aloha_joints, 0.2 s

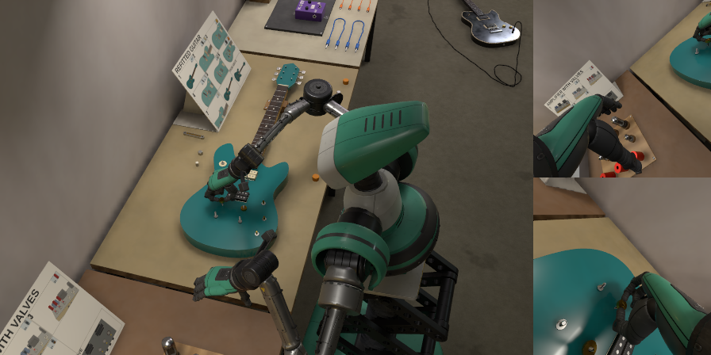R joints 112 33 -95 108 62 -68 63, 550 4 64, 1 -1 -100, 94 34 0, 5, tips 18 32 106, 18 61 108, 7 44 65, -10 42 58, -22 41 53. L joints 0 70 73 128 92 -113 20, 337 415 258, 0 0 -100, -100 0 0, 96, tips 15 12 123, 21 -106 124, 4 -106 125, -13 -107 122, -28 -104 102. Torso joints 143. Base. Camera -24 992 1400, 26 -62 -74, -93 -36 -3
[0.002, 1.221, 1.276, 2.226, 1.605, -1.967, 0.346, 1.00, 0.015, 0.012, 0.123, 0.021, -0.106, 0.124, 0.004, -0.106, 0.125, -0.013, -0.107, 0.122, -0.028, -0.104, 0.102, 1.950, 0.568, -1.661, 1.893, 1.076, -1.186, 1.100, 0.06, 0.018, 0.032, 0.106, 0.018, 0.061, 0.108, 0.007, 0.044, 0.065, -0.010, 0.042, 0.058, -0.022, 0.041, 0.053, 0.143, 0.000, 0.000, 0.000]

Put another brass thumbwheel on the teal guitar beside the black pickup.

[0.002, 1.221, 1.276, 2.226, 1.605, -1.966, 0.346, 1.00, 0.015, 0.012, 0.123, 0.021, -0.106, 0.124, 0.004, -0.106, 0.125, -0.013, -0.107, 0.122, -0.028, -0.104, 0.102, 1.947, 0.570, -1.663, 1.892, 1.073, -1.183, 1.098, 0.00, 0.017, 0.034, 0.105, 0.019, 0.056, 0.106, 0.007, 0.044, 0.065, -0.010, 0.042, 0.058, -0.021, 0.041, 0.052, 0.143, 0.000, 0.000, 0.000]
